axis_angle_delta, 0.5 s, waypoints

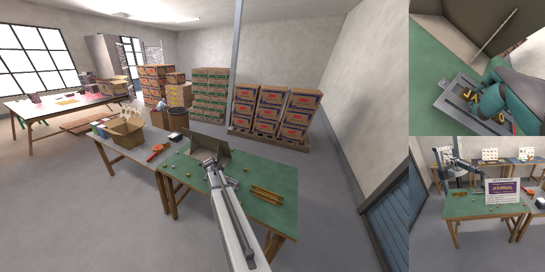R 704 -121 37, 1 0 -100, 69 -73 1, 5, tips 16 28 122, 16 64 123, 7 32 70, -7 28 64, -17 31 57. Base. Camera 41 146 786, 83 -23 -51, -27 -96 0

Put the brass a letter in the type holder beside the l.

position: 0.0 0.0 0.0; gripper: 1.2; thumb: 0.0 -0.5 -0.1; index: -0.1 0.6 0.0; middle: 0.0 0.0 0.1; ring: 0.0 0.0 0.0; little: 0.0 0.0 0.1
base: 0.0 0.0 0.0
